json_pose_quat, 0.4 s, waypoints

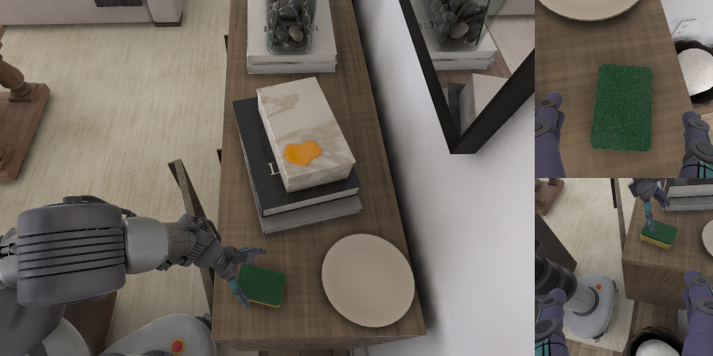R 298 -48 235, -20 71 -68, 95 30 3, 83, tips 0 -50 96, 8 49 97, -8 49 97. L 324 205 81, 56 -12 -82, -22 -98 0, 83, tips 0 50 96, 8 -49 97, -8 -49 97. Camera 361 59 723, -2 49 -87, 100 2 -1
{"right": {"position": [0.298, -0.048, 0.235], "rotation": [0.317, -0.538, -0.741, -0.248], "gripper": 0.083, "thumb": [0.000, -0.050, 0.096], "index": [0.008, 0.049, 0.097], "middle": [-0.008, 0.049, 0.097]}, "left": {"position": [0.324, 0.205, 0.081], "rotation": [0.033, 0.948, -0.104, 0.300], "gripper": 0.083, "thumb": [0.000, 0.050, 0.096], "index": [0.008, -0.049, 0.097], "middle": [-0.008, -0.049, 0.097]}}

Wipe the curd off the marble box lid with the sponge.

{"left": {"position": [0.333, 0.202, 0.057], "rotation": [0.033, 0.948, -0.103, 0.300]}}
